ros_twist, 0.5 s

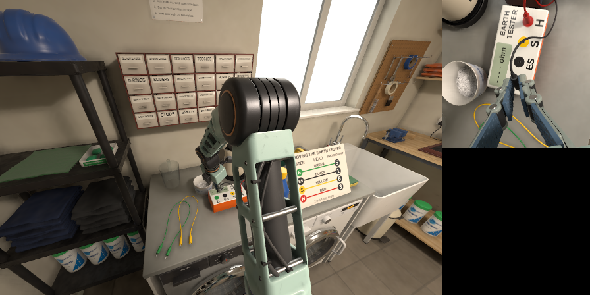R 541 -75 1056, 25 -23 -94, -89 -44 -13, 11. Base. Camera 5 104 1605, 82 -29 -49, -34 -94 0

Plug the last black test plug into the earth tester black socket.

twist: {linear: {x: 0.013, y: -0.034, z: -0.008}, angular: {x: -0.61, y: -0.25, z: 0.21}}
gripper: {position: 0.000}
cmd_vel: {linear: {x: 0.000, y: 0.000}, angular: {z: 0.000}}
